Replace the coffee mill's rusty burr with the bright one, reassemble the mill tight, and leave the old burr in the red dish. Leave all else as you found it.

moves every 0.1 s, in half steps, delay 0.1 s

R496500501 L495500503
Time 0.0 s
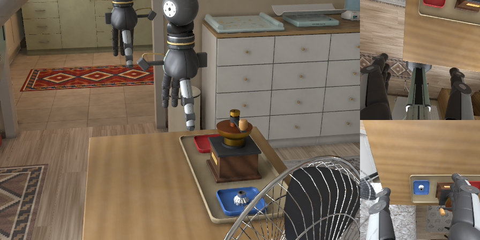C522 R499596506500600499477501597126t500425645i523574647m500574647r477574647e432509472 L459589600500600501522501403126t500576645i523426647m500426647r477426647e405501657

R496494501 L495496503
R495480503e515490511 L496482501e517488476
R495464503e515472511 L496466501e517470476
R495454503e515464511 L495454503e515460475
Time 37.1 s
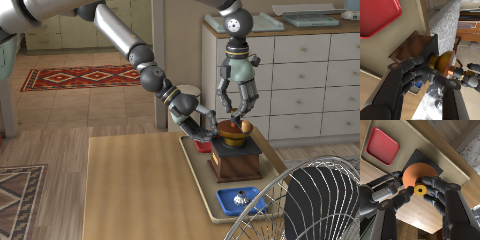C522 R536615558500600500576500435025t500479645i523513645m500521647r477514644e476516515 L520638567571561466555421473000t500516644i523498646m500502641r477499645e424558647

Rt500500499m500502500
Rt500498499i500504500m500503500r500504500
Rt500495500i500508501m500505500r500507501
Rt500494500i500509501m500503500r500508501
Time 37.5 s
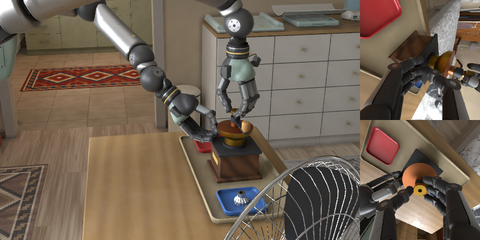C522 R536615558500600500576500436028t500477644i523515645m500523647r477516644e476516515 L520638567571561466555421473000t500516644i523498646m500502641r477499645e424558647

Ri500508501r500507501
R496502501500504500500t500498500i500505501r500505501
R496502501500526500500r500503501
R496504499500552500500
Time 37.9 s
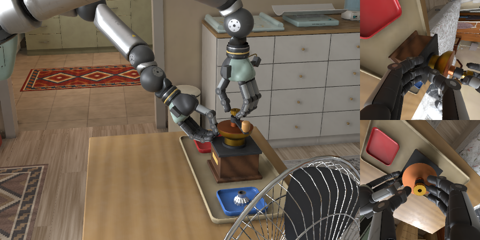C522 R536615558500600500576500435036t500472645i523524646m500526647r477524646e476516515 L520638567571561466555421473000t500516644i523498646m500502641r477499645e424558647

R496504499500580500500i500501500
R496502501499598502500
R496502501501608503500
R496504499500610500500
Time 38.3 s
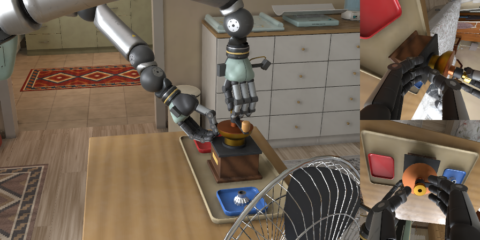C522 R536615558500600500530500405036t500472645i523526646m500526647r477525646e477520514 L520638567571561466555421473000t500516644i523498646m500502641r477499645e424558647

R494504498500608500500
R494502500500608500500e507528517
R494504498499610502500e505520523
R496502501500610500500e503510522
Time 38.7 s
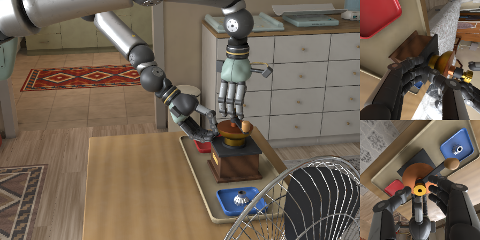C522 R536615557500600500450500414036t500472645i523526646m500526647r477525646e478524512 L520638567571561466555421473000t500516644i523498646m500502641r477499645e424558647

R496502501500610500500
R496502501500610500500e504514525
R496504499499612502500e501510522
R496500501500610500500
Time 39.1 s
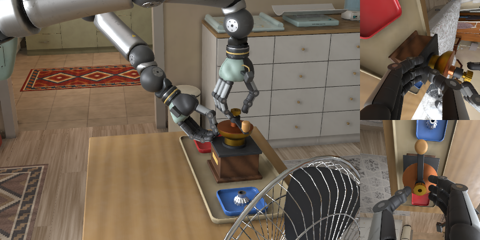C522 R536615558500600500402500478036t500472645i523526646m500526647r477525646e478525512 L520638567571561466555421473000t500516644i523498646m500502641r477499645e424558647

R496502501500608500500e504516520
R494504498499610502500e501508522
R496502501500610500500e503512522
R496502501500610500500e504514520
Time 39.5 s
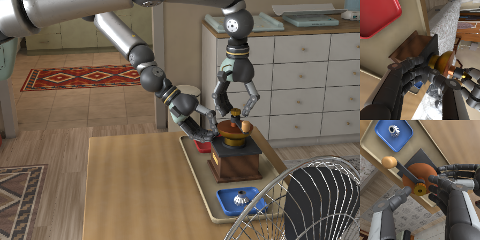C522 R536615558500600500418500558036t500472645i523526646m500526647r477525646e478524512 L520638567571561466555421473000t500516644i523498646m500502641r477499645e424558647

R496504499500610500500e504516520
R496502499500610500500e503512522
R494502498502608501500e504514518
R496500501502610501500e504512520
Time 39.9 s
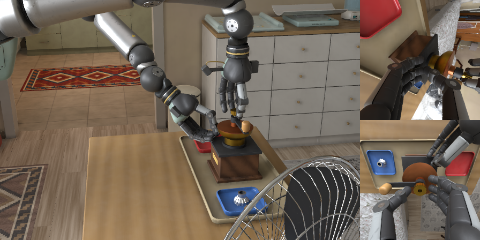C522 R536615557500600500487500599036t500472645i523526646m500526647r477525646e478525512 L520638567571561466555421473000t500516644i523498646m500502641r477499645e424558647

R494504500499610502500e503514522
R496502501500608500500e504516520
R496502501500608500500e503512522
R496502499500610500500e504516520
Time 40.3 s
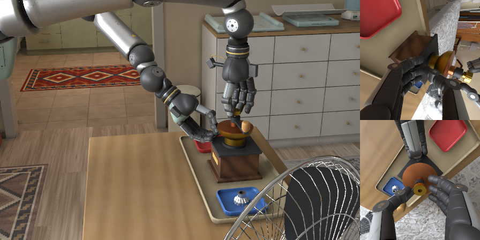C522 R536615558500600500565500576036t500472645i523526646m500526647r477525646e478525512 L520638567571561466555421473000t500516644i523498646m500502641r477499645e424558647

R496502501500612500500e502512518
R494504498500606500500i500499500m500498499r500499500
R496502501500590500500t500504500i500495500m500494499r500496500
R494504498499572502500m500495500
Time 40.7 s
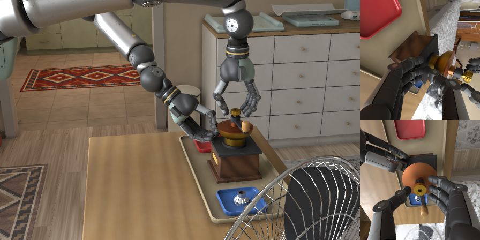C522 R536615558501600500600499505036t500472645i523526646m500526647r477525646e479525512 L520638567571561466555421473000t500516644i523498646m500502641r477499645e424558647

R494504500499542502500t500504500i500495500m500496500r500496500
Rt500504500i500496500m500497500r500496500
R496500501t500501500i500501500m500501500r500501500
Rt500503500i500499500m500498500r500499500
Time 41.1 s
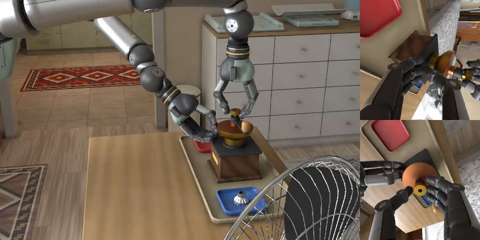C522 R536615558500600500595500470027t500476644i523520646m500521646r477521646e479528512 L520638567571561466555421473000t500516644i523498646m500502641r477499645e424558647

Rt500507498i500496499m500495499r500497499
Rt500511496i500493498m500493498r500494498
R496504501t500511496m500493498r500494498
R498504499i500495499m500492498r500495499
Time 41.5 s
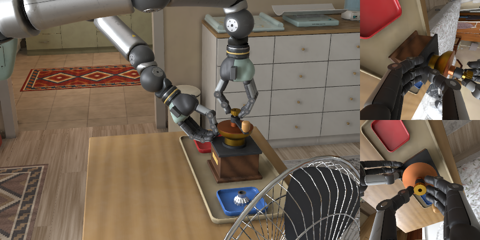C522 R536615558500600500595500470022t500480644i523517646m500520646r477518645e479528512 L520638567571561466555421473000t500516644i523498646m500502641r477499645e424558647

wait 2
Rt500508497m500493498
Rt500507498i500501500r500501500
Rt500509497r500500501
Ri500501500
R498504499500488500500t500510497i500499500m500492498r500499500
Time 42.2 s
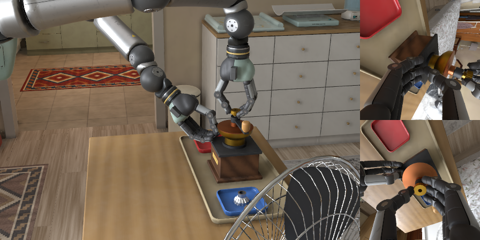C522 R536615558500600500595500470021t500480644i523513645m500519646r477514645e479528512 L520638567571561466555421473000t500516644i523498646m500502641r477499645e424558647

R499502497500464500500e500502519
R501502498500434500500
R500502500500410500500t500511497i500499500m500491498r500499500
R500502500501396498500m500492498e499490523
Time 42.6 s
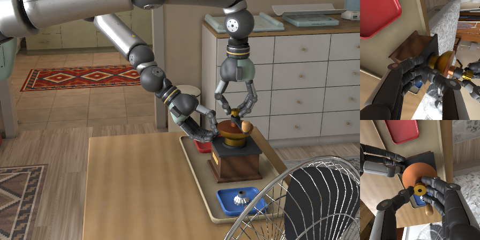C522 R536615558500600500600500506021t500480644i523512645m500519646r477513645e479526512 L520638567571561466555421473000t500516644i523498646m500502641r477499645e424558647

R500502500501390498500
R500502500500388500500
R500504500500388500500
R500502500500390500500t500510497
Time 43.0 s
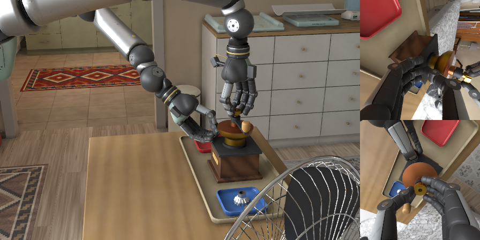C522 R536615557500600500564500577021t500480644i523512645m500519647r477512645e478522513 L520638567571561466555421473000t500516644i523498646m500502641r477499645e424558647

R500502500500390500500e503510522
R500502500500390500500t500509497r500501500
R498504499500388500500t500508497i500501500e505516523
R497502501498386499500t500507497e504520518
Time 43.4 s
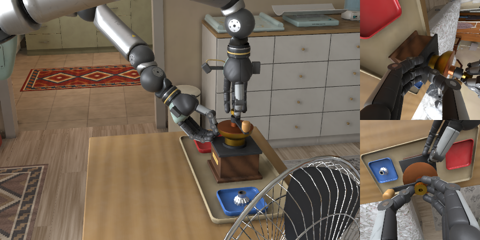C522 R536615557500600500488500599021t500481644i523512645m500520647r477513645e477519514 L520638567571561466555421473000t500516644i523498646m500502641r477499645e424558647

R497504501500388500500t500506498r500501500e505522516
R498504499500390500500e504516518
R498502499500392500500t500507497e504514520
R496502499498390499500t500508497m500490497r500499500e504516520
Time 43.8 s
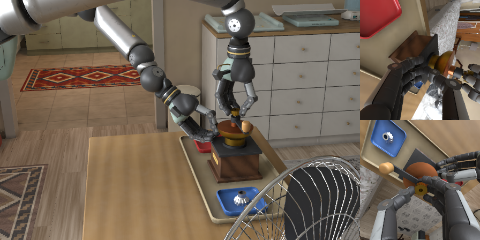C522 R537615557500600500417500556021t500481644i523513645m500520647r477514645e477520514 L520638567571561466555421473000t500516644i523498646m500502641r477499645e424558647

R496504499498392499500t500509497i500498500m500488497r500498500
R496502499500390500500e504514518
R496502499500390500500m500488496e506522515
R497504497500390500500t500508498m500488497
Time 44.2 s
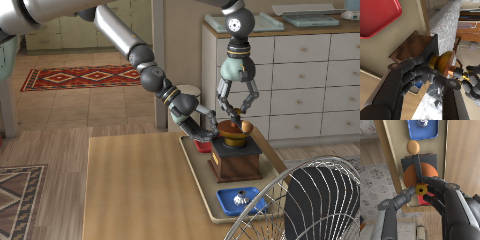C522 R537615558500600500403500478021t500482644i523511645m500521647r477512645e477519514 L520638567571561466555421473000t500516644i523499646m500502641r477499645e424558647

R497502497498390499500t500506498m500490497e504514520
R496502499499388497500t500505498i500501500r500501500e506518515
R497504497500392500500t500504499i500502501m500491498r500502501e506522515
R497502495500392500500t500503499m500492498
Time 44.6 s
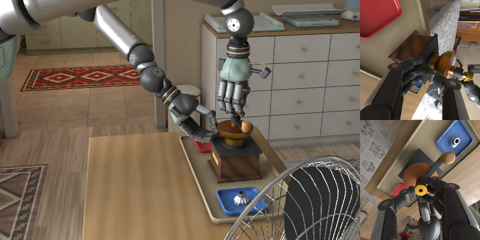C522 R536615558500600500451500413021t500481644i523511645m500520647r477512645e477519514 L520638567571561466555421473000t500516644i523499646m500502641r477499645e424558646

R499504497500390500500i500502501m500491498e504514520
R499504497500390500500m500492498r500501500e506522519
R499504497500388500500m500493498
R498502499498398499500r500501500
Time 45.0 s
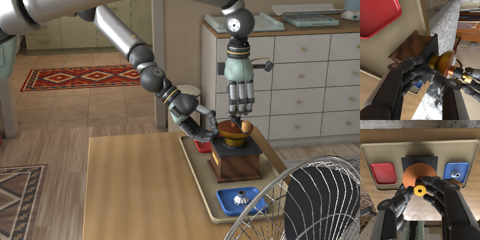C522 R536615557500600500532501405022t500479645i523513646m500519647r477514646e477520514 L520638567571561466555421473000t500516644i523499646m500502641r477499645e424558646

R498502499498420499500t500507498
R498504499500442500500t500504499m500497499
R498504499500474500500t500501500m500499500
R499502497500494500500t500499500m500501500
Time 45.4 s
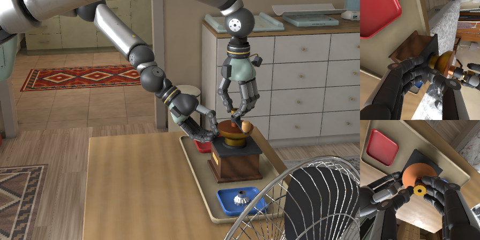C522 R536615557500600500575500434022t500479645i523513646m500519647r477514646e476516515 L520638567571561466555421473000t500516644i523499646m500502641r477499645e424558646

Ri500501500r500501500
R498504499t500499500i500502500m500501500r500502500
Rt500499500i500502500m500502500
Rt500496500i500505500m500505500r500505500
Rt500493500i500510501m500507500r500509501
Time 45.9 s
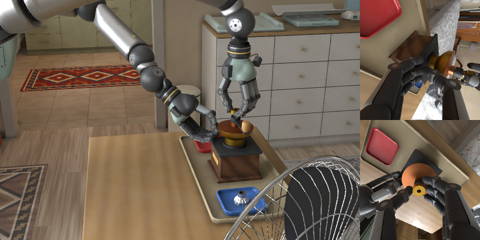C522 R537615557500600500576500435026t500476645i523514646m500520647r477516646e476516516 L520638567571561466555421473000t500516644i523499646m500502641r477499645e424558647

Ri500510501r500509501
Rt500497500m500503500
Rt500501499i500504500
hold
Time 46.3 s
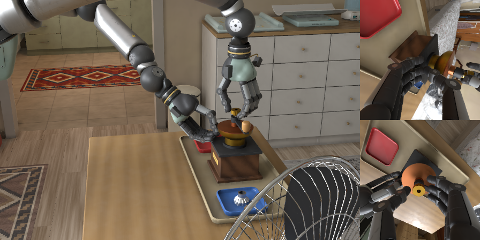C522 R537615557500600500576500435038t500470645i523524647m500526647r477524646e476516516 L520638567571561466555421473000t500516644i523499646m500502641r477499645e424558647

R496502501500512500500m500500499r500501500
R496502501500538500500t500501500
R496504499500566500500
R496504499500590500500
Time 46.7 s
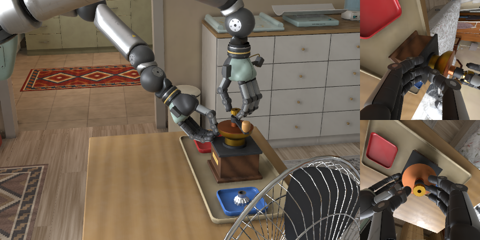C522 R537615558500600500567500425036t500472645i523526646m500526647r477525647e476517515 L520638567571561466555421473000t500516644i523499646m500502641r477499645e424558647

R494502498500604500500
R494502500500608500500
R494502500500610500500
R494504500499608502500
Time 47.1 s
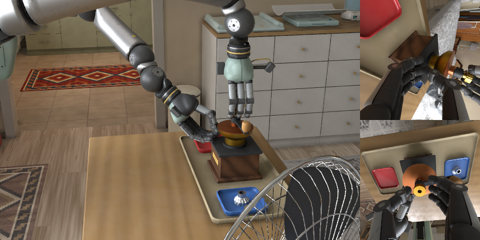C522 R537615557501600500499500400036t500472645i523526646m500526646r477526647e478522513 L520638567571561466555421473000t500516644i523499646m500502641r477499645e424558647

R496504501501608503500e506526521
R496502501500608500500
R494502498500608500500e504512520
R494504498500610500500e503510522
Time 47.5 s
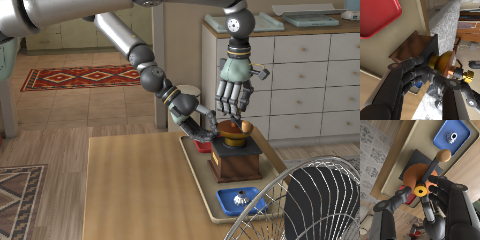C522 R537615557500600500426500433036t500472645i523526646m500526646r477526647e478525512 L520638567571561466555421473000t500516644i523499646m500502641r477499645e424558647

R496502501500610500500e503512522
R496502501500608500500e503514522
R496502501500608500500e503512522
R494502500500610500500e504514520 Lm500487505
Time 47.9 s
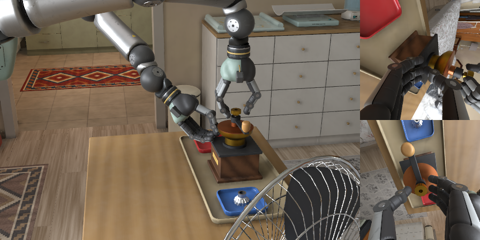C522 R537615557500600500400500510036t500472645i523526646m500526646r477526647e478525512 L520638567571561466555421473000t500516644i523499646m500502641r477499645e424558647

R494502498499610502500e502512524
R496504499501612503500
R497502501500608500500e502516518
R494504500500612500500e502506520
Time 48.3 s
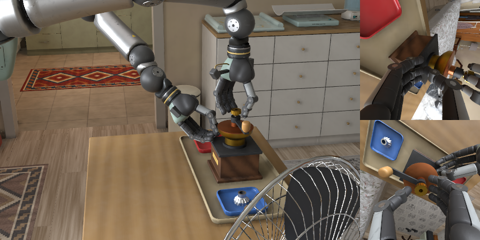C522 R537615557500600500439500580036t500472645i523526646m500526646r477526647e478525512 L520638567571561466555421473000t500516644i523499645m500502641r477499645e424558647

R494500500500608500500
R494502500500610500500e504516520
R496504499500608500500e503512522
R496502501500610500500e503512522
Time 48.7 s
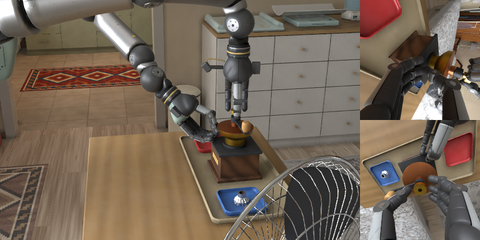C522 R537615557500600500518500598036t500472645i523526646m500526646r477526647e478525512 L520638567571561466555421473000t500516644i523499645m500502641r477499645e424558647

R494502500502610501500e504512520
R494502500502610501500
R496502499500610500500e503514522
R494504498499612502500
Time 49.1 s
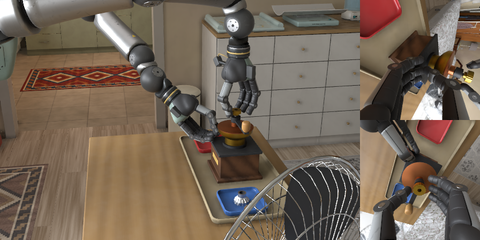C522 R537615558501600500584499554036t500472645i523526646m500526646r477526647e478525512 L520638567571561466555421473000t500516644i523499645m500502641r477499645e424558647

R496500501500600500500t500503500i500497500m500498500r500497500 L496516501500502500500m500487505
R494504498500586500500t500505500i500495500m500496500r500495500e506526519
R494502500500558500500
R496502501500528500500t500505500i500495500m500496500r500495500e502508524
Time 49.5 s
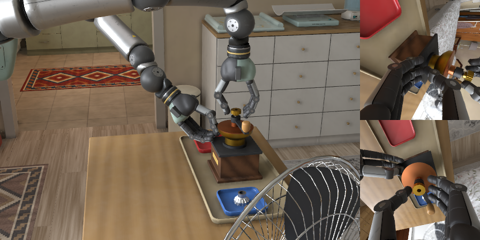C522 R537615557500600500598500482033t500474645i523524646m500525646r477524647e479527512 L520638567571561465555421473000t500516644i523499645m500502641r477499645e424558647

Rt500500501i500497500m500496500r500497500
Rt500503499i500499500m500499500r500499500
Rt500507497i500499499m500499499r500498499
Ri500499499
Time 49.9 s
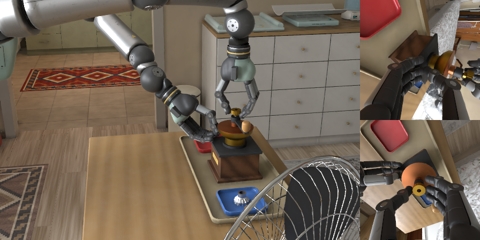C522 R537615557500600500595500470025t500477645i523519646m500520646r477519646e479526512 L520638567571561465555421473000t500516644i523499645m500502641r477499645e424558647

Rt500509497i500498499m500498499r500498499
hold
Rt500509498i500498500m500497500r500497500
R496500499500488500500i500498500
R496500501500462500500i500498500
R496500501500436500500t500509497i500498499m500496499r500498499
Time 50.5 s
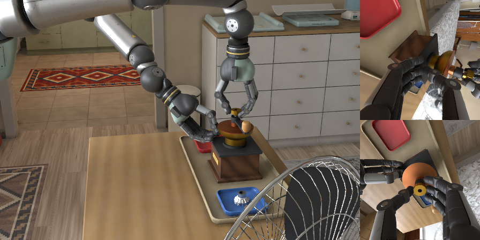C522 R536615558500600500597500477023t500479644i523517645m500520646r477516646e479526512 L520638567571561465554421473000t500516644i523499645m500502641r477499645e424558647

R496500499500412500500i500498500m500495499
R498500499500396500500e499490529
R498500499500390500500r500499500
R498498499500390500500i500499500
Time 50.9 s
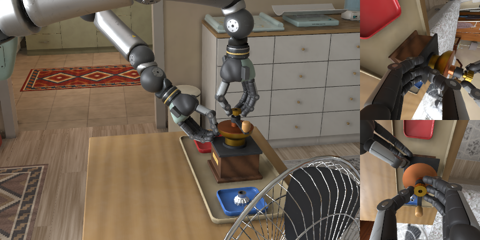C522 R536615558500600500590500543022t500480644i523515645m500520646r477514645e478523512 L520638567571561465554421473000t500516644i523499645m500502641r477499645e424558647

R498500499500394500500
R498500499500392500500m500494499
R498498499500392500500e503512522
R497500501501392498500t500508498e506520519
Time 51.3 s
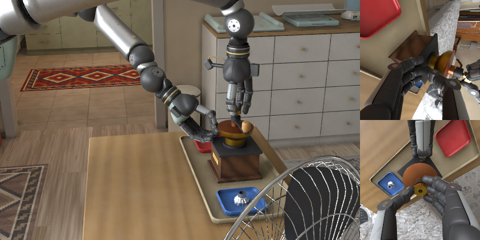C522 R536615557500600500531500595022t500481644i523514645m500520646r477514645e477519514 L520638567571561465554421473000t500516644i523499645m500502641r477499645e424558647

R497502501500392500500i500499500
R497500501498390499500r500499500e504514525
R497500503500392500500m500492498e506522519
R496502501500392500500t500508497i500499500
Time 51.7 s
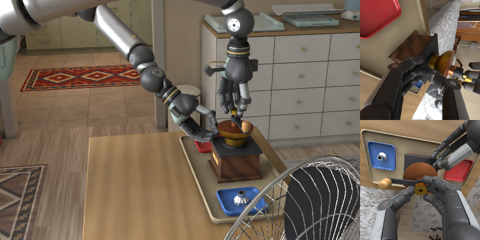C522 R536615557500600500453500588022t500481644i523514645m500520647r477513645e477519514 L520638567571561465555421473000t500516644i523499645m500502641r477499645e424558647

R496500501500392500500r500499500e504514520
R495500503500392500500t500507498e506522519
R494502500500396500500t500506498
R494502500498394499500e504514520
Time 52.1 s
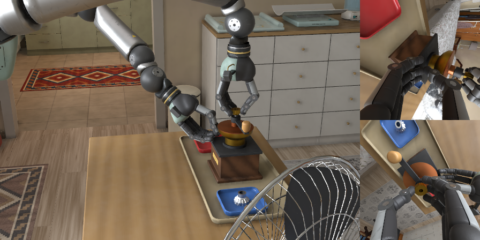C522 R537615558500600501403500526021t500482644i523513645m500521647r477512645e477519514 L520638567571561465555421473000t500516644i523499645m500502641r477499645e424558647

R494500500498392499500t500505498i500501500r500501500e504518518
R494502500500392500500t500505499e505518516
R494500500500396500500r500501501e505516516
R496498499500396500500e506516521
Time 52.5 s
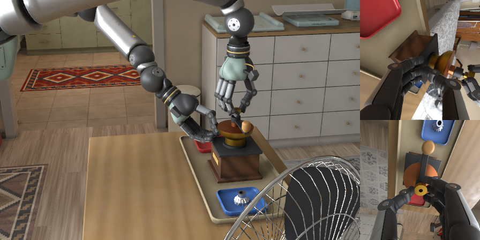C522 R536615558500600500415500448022t500481645i523513645m500520647r477513645e477519513 L520638567571561465555421473000t500516644i523499645m500502641r477499645e424558647

R496500499500394500500e505514523
R496500499498392499500m500493498e503514522
R496498501498392499500t500504499m500494498e504516520
R494498498500394500500i500501501r500501500
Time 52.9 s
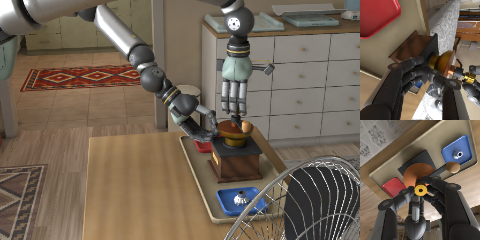C522 R536614558500600500479500402022t500481645i523514645m500520647r477514646e477519514 L520638567571561465554421473000t500516644i523499645m500502641r477499645e424558647

R494500498500394500500t500503499m500495498e504512518
R496498499500402500500
R498498499500418500500t500502499i500501500r500501500
R497492501500446500500
